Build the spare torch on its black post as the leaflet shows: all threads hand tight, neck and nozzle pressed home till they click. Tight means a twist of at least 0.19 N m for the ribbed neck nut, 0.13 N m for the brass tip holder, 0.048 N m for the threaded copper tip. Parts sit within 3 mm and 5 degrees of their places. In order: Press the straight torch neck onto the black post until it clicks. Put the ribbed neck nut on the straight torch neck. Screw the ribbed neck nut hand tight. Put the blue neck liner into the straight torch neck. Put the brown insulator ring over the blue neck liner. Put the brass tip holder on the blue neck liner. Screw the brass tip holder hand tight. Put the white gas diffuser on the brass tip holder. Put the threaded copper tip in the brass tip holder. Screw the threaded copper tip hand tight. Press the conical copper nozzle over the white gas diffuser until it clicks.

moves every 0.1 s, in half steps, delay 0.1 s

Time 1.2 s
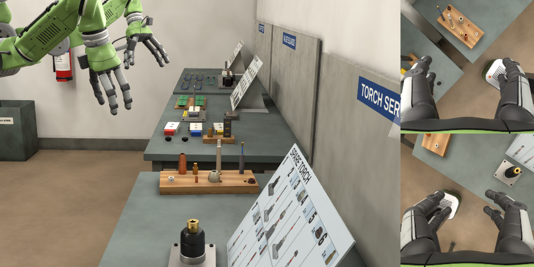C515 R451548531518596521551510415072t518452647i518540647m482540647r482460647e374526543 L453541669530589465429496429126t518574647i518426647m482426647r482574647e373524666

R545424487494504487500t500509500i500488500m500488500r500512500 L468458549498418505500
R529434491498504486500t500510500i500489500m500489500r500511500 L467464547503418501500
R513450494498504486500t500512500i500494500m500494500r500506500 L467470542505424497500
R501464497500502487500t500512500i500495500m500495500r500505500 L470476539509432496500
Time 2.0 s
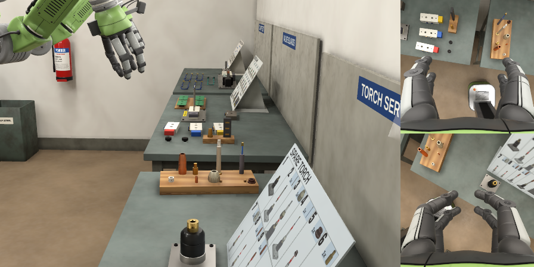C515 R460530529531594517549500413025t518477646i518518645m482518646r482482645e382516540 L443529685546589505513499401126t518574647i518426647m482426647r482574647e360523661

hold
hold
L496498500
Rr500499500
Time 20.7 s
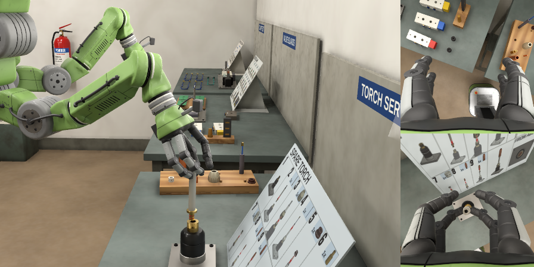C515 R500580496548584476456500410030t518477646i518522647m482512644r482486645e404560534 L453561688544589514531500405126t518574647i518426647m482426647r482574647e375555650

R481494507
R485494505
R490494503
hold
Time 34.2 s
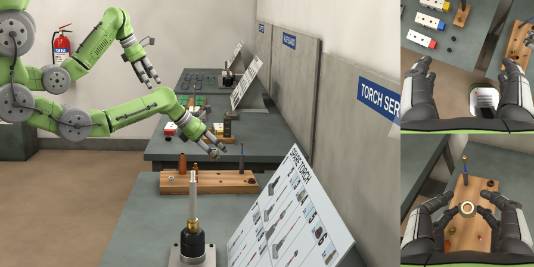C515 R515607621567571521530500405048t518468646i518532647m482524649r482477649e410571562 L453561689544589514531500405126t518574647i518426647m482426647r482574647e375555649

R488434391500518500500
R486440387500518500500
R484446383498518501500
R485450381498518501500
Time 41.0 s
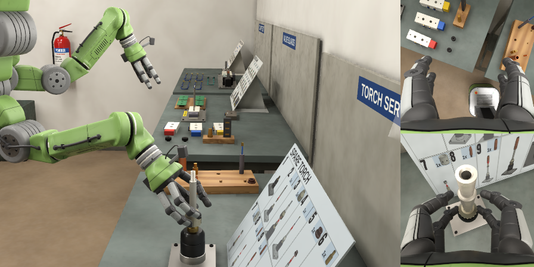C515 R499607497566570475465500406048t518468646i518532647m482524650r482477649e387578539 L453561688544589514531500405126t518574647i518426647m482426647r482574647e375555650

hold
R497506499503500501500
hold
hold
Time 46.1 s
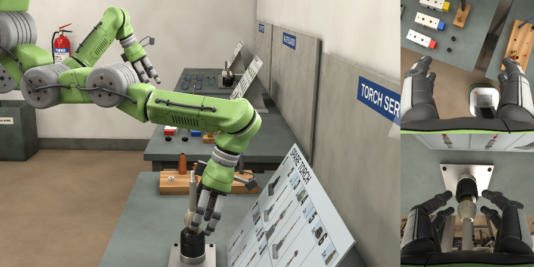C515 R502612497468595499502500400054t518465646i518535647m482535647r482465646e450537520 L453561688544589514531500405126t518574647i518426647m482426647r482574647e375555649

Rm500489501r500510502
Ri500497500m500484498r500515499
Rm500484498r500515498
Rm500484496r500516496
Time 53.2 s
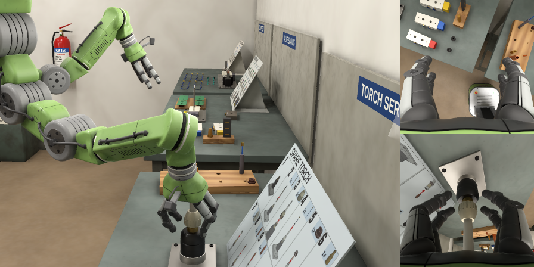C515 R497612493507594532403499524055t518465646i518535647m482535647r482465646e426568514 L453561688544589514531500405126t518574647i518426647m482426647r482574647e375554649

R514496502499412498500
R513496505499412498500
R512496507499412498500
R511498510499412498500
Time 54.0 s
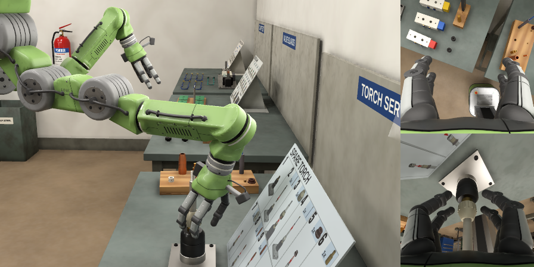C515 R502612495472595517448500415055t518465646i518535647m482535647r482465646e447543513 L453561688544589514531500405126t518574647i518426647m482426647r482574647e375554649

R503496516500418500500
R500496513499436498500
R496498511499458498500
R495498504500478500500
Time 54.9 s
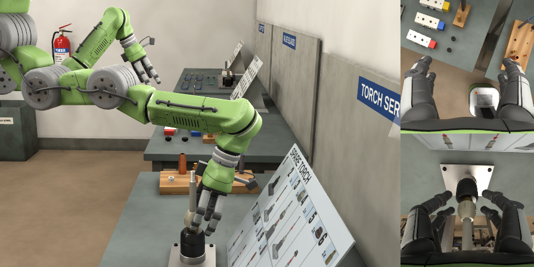C515 R503612497467594499502500400055t518465646i518535647m482535647r482465646e450538520 L453561688544589514531500405126t518574647i518426647m482426647r482574647e375554649

Rm500485498r500515498
Rm500484497r500515497
Rm500483496r500516496
Rm500483495r500517495
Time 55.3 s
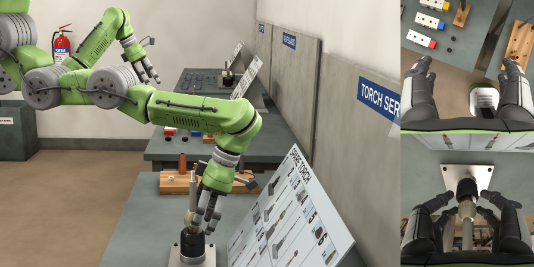C515 R502612497467595500502500400048t518468647i518532647m482524647r482475647e450538520 L453561688544589514531500405126t518574647i518426647m482426647r482574647e375554649

Rm500483494r500518494
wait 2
R497496499500518500500
R497496495500540500500
R495498489500562500500
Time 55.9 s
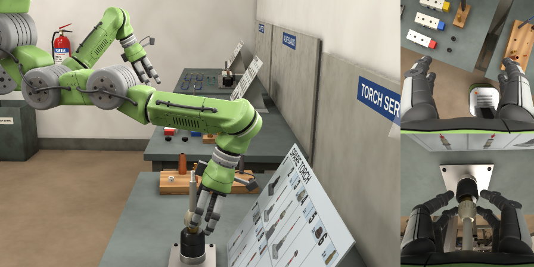C515 R502612497467594502494500400047t518468646i518532647m482523647r482476647e450539520 L453561688544589514531500405126t518574647i518426647m482426647r482574647e375554649

R493498486500578500500
R490496485499588498500
R488496488499588498500
R486498489500588500500
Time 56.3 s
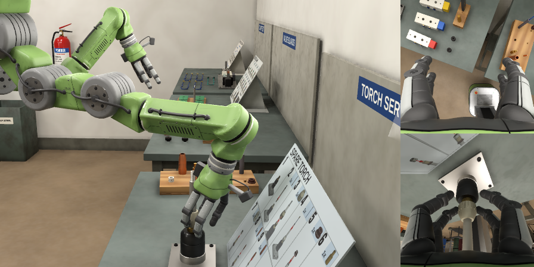C515 R502612495474595519443500418047t518468646i518532647m482523646r482476646e448542514 L453561688544589514531500405126t518574647i518426647m482426647r482574647e375554649

R485498492500588500500
R481498493500590500500
R480498496500590500500
R481498498500588500500
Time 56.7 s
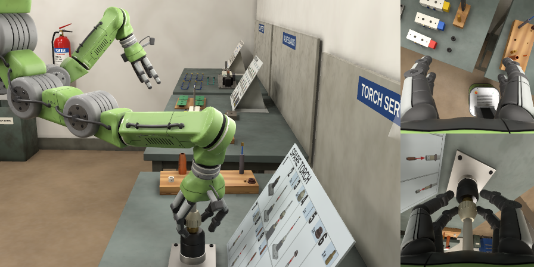C515 R499612493490595530405500468047t518468646i518532647m482524646r482477646e439553511 L453561688544589514531500405126t518574647i518426647m482426647r482574647e375554649

R480498501500588500500
R479498503503588501500
R481498507503588501500
R482498509500588500500
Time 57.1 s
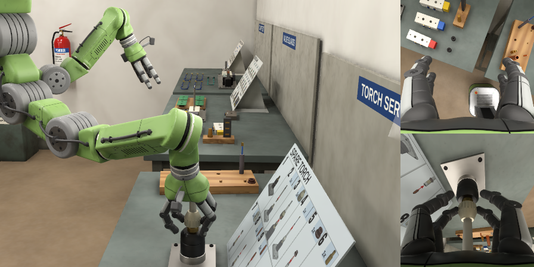C515 R496612493510595531404500529047t518468646i518532647m482524646r482477646e427566513 L453561688544589514531500405126t518574647i518426647m482426647r482574647e375554649

R484498512500590500500
R485498514500590500500
R487498515502588499500
R490498516502588499500
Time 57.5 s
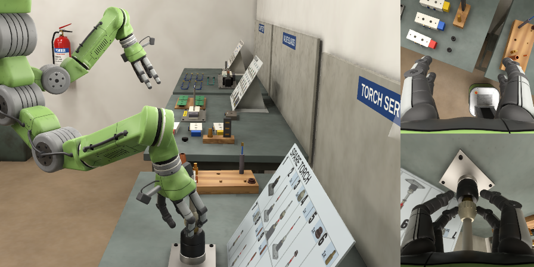C515 R494612495526595519440501580047t518468646i518532647m482523646r482476646e416577520 L453561688544589514531500405126t518574647i518426647m482426647r482574647e375554649

R493498517503590501500
R495498518501590502500
R498498519500590500500
R501498520500588500500
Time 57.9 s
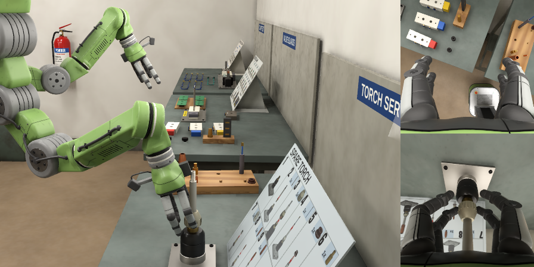C515 R493612497532595500499500600047t518468646i518532647m482523646r482476646e409583527 L453561688544589514531500405126t518574647i518426647m482426647r482574647e375554649

R502498519500588500500
R506498517500590500500
R507498514501590497500
R511498513501588497500
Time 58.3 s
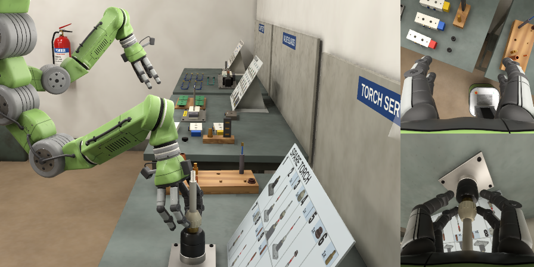C515 R494612500526595481558501581047t518469646i518532647m482523646r482476646e409585532 L453561688544589514531500405126t518574647i518426647m482426647r482574647e375554649

R512498512500588500500
R513498509500588500500
R514498507500588500500
R515498504502588499500
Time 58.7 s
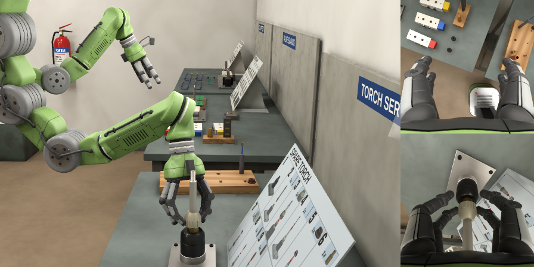C515 R496613502510594469595500532047t518469646i518532647m482523646r482476646e418582534 L453561688544589514531500405126t518574647i518426647m482426647r482574647e375554649

R514498502502582499500
R509496500500564500500
R504498500500542500500
R502498499499520498500
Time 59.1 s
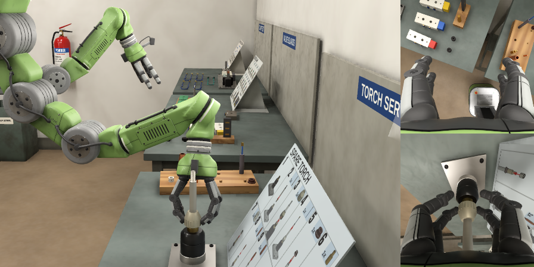C515 R499613502493594468598501481047t518469646i518532647m482523646r482476646e429576534 L453561688544589514531500405126t518574647i518426647m482426647r482574647e375554649

R498496501
hold
R498498501500500500500
hold
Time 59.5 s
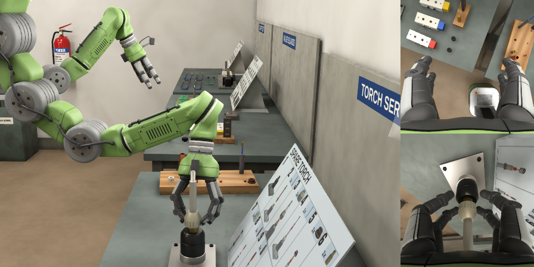C515 R499613502492594468597500475047t518469646i518532647m482524646r482476646e430575534 L453561688544589514531500405126t518574647i518426647m482426647r482574647e375554649

hold
Rm500487496r500513496
R496496502500498500500m500495499r500504499
R494498501500482500500t500499500i500501500m500501500r500499500
R490498503500462500500t500498500i500502500m500501500r500499500
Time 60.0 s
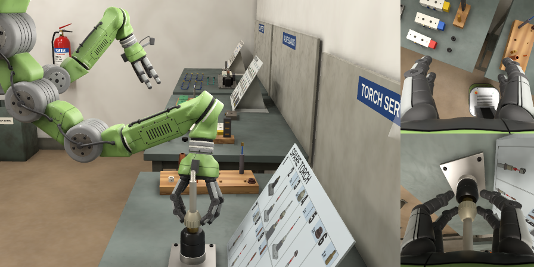C515 R499612502492594468597500477047t518469646i518532647m482524647r482476647e431575534 L453561688544589514531500405126t518574647i518426647m482426647r482574647e375554649

R485498501500438500500t500497500i500503500m500502500r500498500
R482498500500422500500t500497500i500503500m500502500r500498500
R480498496500414500500t500496500i500504500m500506500r500495500
R481498493500412500500t500498500i500502500m500510500r500491500
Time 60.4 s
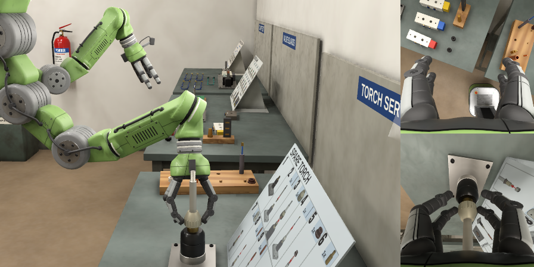C515 R497612502507594468597500522053t518466646i518534647m482527647r482473647e423580534 L453561689544589514531500405126t518574647i518426647m482426647r482574647e375554649

R482500491500412500500t500499500i500501500m500508500r500492500
R484500490500412500500t500501500r500495500
R488498488500412500500
R489498485500412500500i500499500
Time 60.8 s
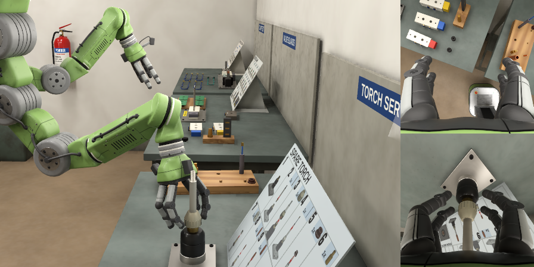C515 R494612501524595478566500575056t518464646i518536647m482535647r482465647e412584533 L453561688544589514531500405126t518574647i518426647m482426647r482574647e375554649

R490498485500412500500
R492500484500410500500
R496500482500410500500
R499498480500412500500
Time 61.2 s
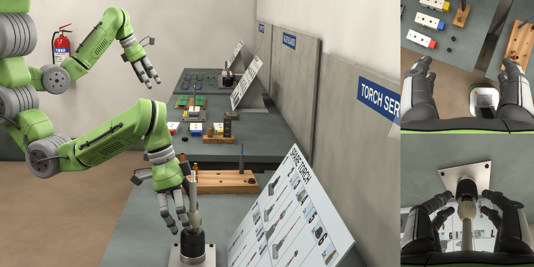C515 R493613498532595497509500600055t518465646i518535647m482535647r482465647e408584530 L453561688544589514531500405126t518574647i518426647m482426647r482574647e375554649

R501498484500412500500
R504498485500412500500
R507498486500410500500
R508496485499410498500
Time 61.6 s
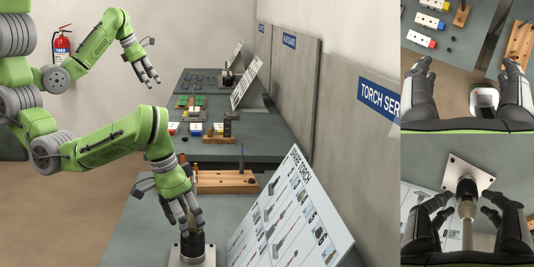C515 R494613495527595517449500586055t518465646i518535647m482535647r482465647e413580523 L453561688544589514531500405126t518574647i518426647m482426647r482574647e375554649

R510496489499412498500
R511498490499412498500
R513498494500412500500
R513498496500410500500
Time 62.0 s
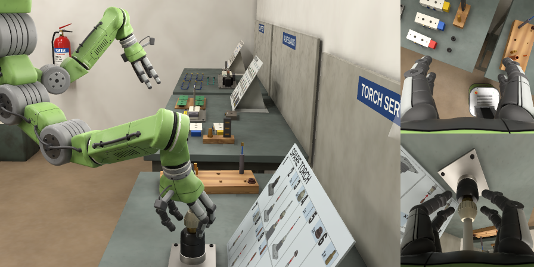C515 R496613493513594530408500539055t518465646i518535647m482535647r482465647e423571515 L453561688544589514531500405126t518574647i518426647m482426647r482574647e375554649

R515496499499410498500
R514496502499412498500
R513496505497412499500
R514496507497412499500
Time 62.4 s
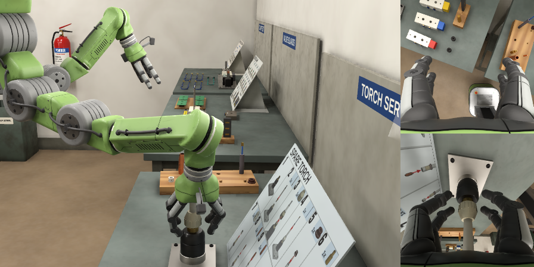C515 R499613493492594532402500478055t518465646i518535647m482535647r482465647e435558511 L453561688544589514531500405126t518574647i518426647m482426647r482574647e375554649

R513496509499410498500
R511498513499410498500
R509498514499412498500
R508496516499412498500e531476527
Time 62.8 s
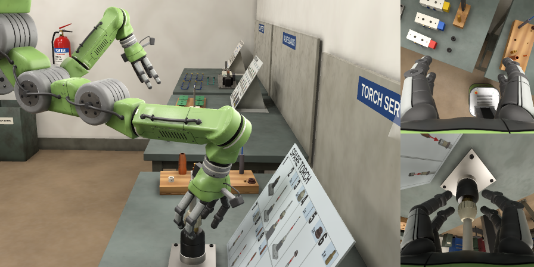C515 R501613495475594521435500424055t518465646i518535647m482535647r482465647e445546512 L453561688544589514531500405126t518574647i518426647m482426647r482574647e375554649

R505496515499414498500e520492533
R501498517498418501500e510500535
R500496513498436501500e505500529
R498498510500458500500
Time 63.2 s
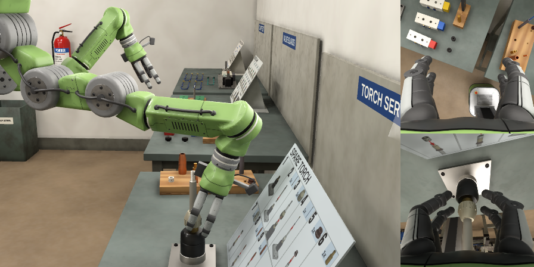C515 R502612497467594504488500401055t518465646i518535647m482535647r482465647e450542518 L453561688544589514531500405126t518574647i518426647m482426647r482574647e375554649

R496498506500480500500
hold
hold
hold
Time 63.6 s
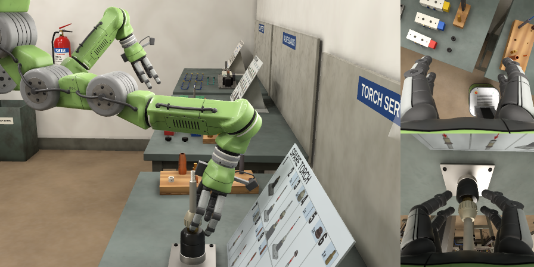C515 R502612498467594499502500400054t518465646i518535647m482535647r482465647e450543521 L453561688544589514531500405126t518574647i518426647m482426647r482574647e374554649

Rt500504500i500496500m500488501r500512501
Rm500485498r500515498
Rm500484498r500516498
Rm500484496r500516496
Rm500483495r500516496
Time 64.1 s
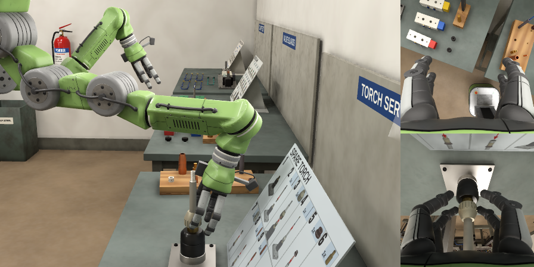C515 R502613498467594499501500400048t518468647i518532647m482526647r482475646e450543520 L453561688544589514531500405126t518574647i518426647m482426647r482574647e374554649

Rm500483495r500517495
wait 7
R497496499499516498500
R497496495499538498500
R495496489500562500500
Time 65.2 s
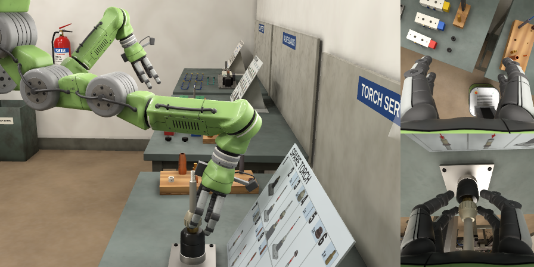C515 R502612497468595502494500400047t518469647i518531647m482525647r482476646e449543520 L453561688544589514531500405126t518574647i518426647m482426647r482574647e374554649

R491496486500578500500
R489498485502586499500
R487498486500588500500
R485498487500590500500
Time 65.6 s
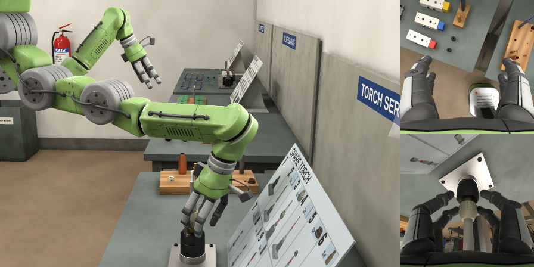C515 R502612495474595519443500418047t518469647i518531647m482525646r482477646e448546514 L453561688544589514531500405126t518574647i518426647m482426647r482574647e374554649

R482498491500590500500
R481498493500588500500
R480498496500588500500
R479498499500588500500
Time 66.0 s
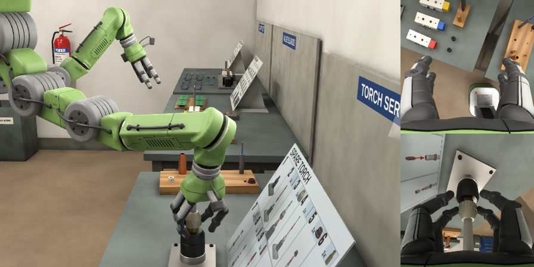C515 R499613493490595530405500468047t518469646i518531647m482525646r482477646e439556511 L453561688544589514531500405126t518574647i518426647m482426647r482574647e374554649

R480498501500588500500
R479498503502588499500
R480498505502588499500
R482498509501590502500
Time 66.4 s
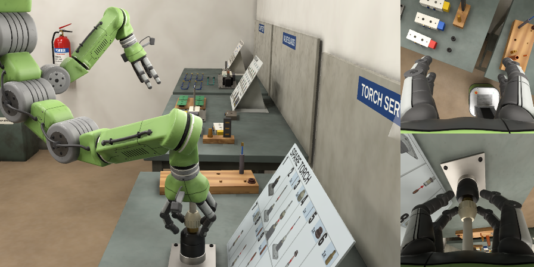C515 R496613493510595531404501529047t518469646i518531647m482524646r482476647e427569513 L453561688544589514531500405126t518574647i518426647m482426647r482574647e375554649

R483498510501590502500
R485498514500588500500
R487498515502588499500
R488498517502590499500
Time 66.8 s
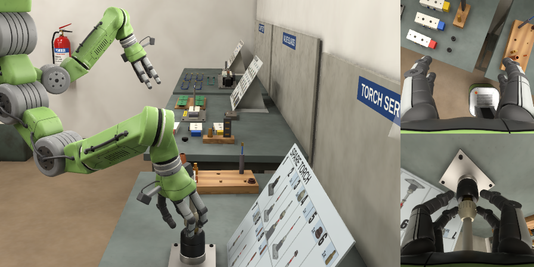C515 R494613495526595519440501580047t518469646i518531647m482524646r482476647e417579519 L453561688544589514531500405126t518574647i518426647m482426647r482574647e375554649

R491498518502590499500
R493498519500588500500
R498498519501588502500
R500498518500590500500
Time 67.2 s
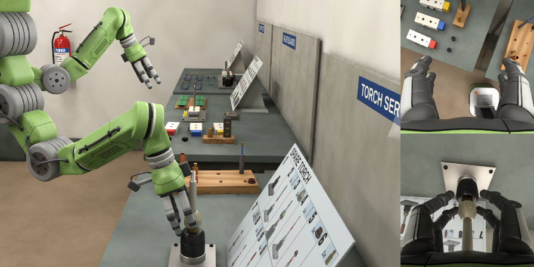C515 R493613497533594500498501600047t518469646i518531647m482523646r482476647e410585527 L453561688544589514531500405126t518574647i518426647m482426647r482574647e375554649

R502498519502590499500
R504498518502588499500
R507498514502588499500
R509498514500588500500
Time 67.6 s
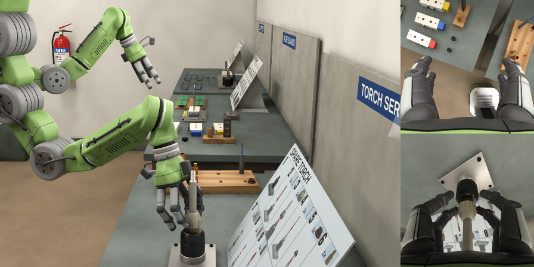C515 R494613500527595481558500582047t518469646i518531647m482524646r482476647e410586532 L453561688544589514531500405126t518574647i518426647m482426647r482574647e375554649

R512498512500590500500
R513498509500590500500
R514498507500588500500
R515498504500586500500
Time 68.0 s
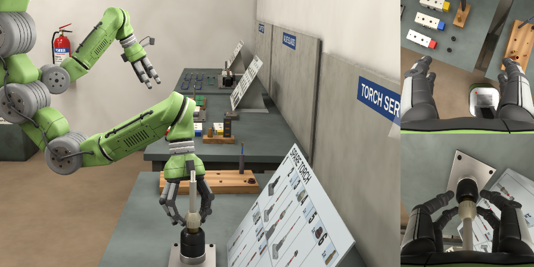C515 R496613502510594469595500532047t518469646i518531647m482524646r482476647e418583534 L453561689544589514531500405126t518574647i518426647m482426647r482574647e375554649

R514498502502582499500
R509498500501564497500
R506498499499542498500
R502498499500520500500
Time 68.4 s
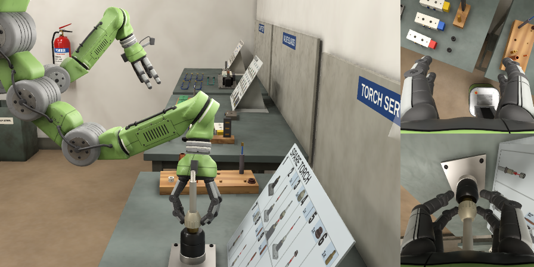C515 R499613502494595468598500481047t518469646i518531647m482524646r482476646e429577534 L453561688544589514531500405126t518574647i518426647m482426647r482574647e375554649

hold
hold
hold
hold
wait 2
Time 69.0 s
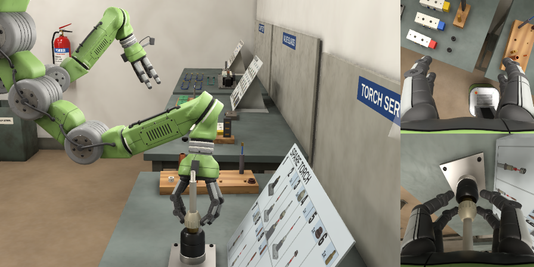C515 R499613502492595469597500476047t518469646i518531647m482524646r482476646e431576533 L453561688544589514531500405126t518574647i518426647m482426647r482574647e375554649

hold
Rm500492498r500508498
R498498501500498500500m500499500r500501500
R496498500500482500500t500499500i500501500m500501500r500499500
R489500501500462500500t500498500i500502500m500502500r500499500
R485500501499440498500t500497500i500503500m500502500r500499500
R482498500500422500500t500496500i500504500m500503500r500498500
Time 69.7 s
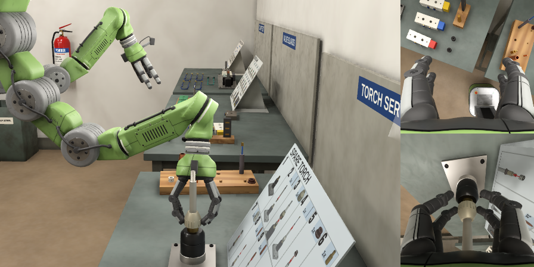C515 R498613502498595468600500493049t518467646i518532647m482526647r482473647e428578534 L453561689544589514531500405126t518574647i518426647m482426647r482574647e375554649

R480498496500414500500t500496500i500504500m500509500r500491500
R481498493500412500500t500499500i500502500m500509500
R482500491500412500500m500507500
R486498489500412500500r500497500e458522491
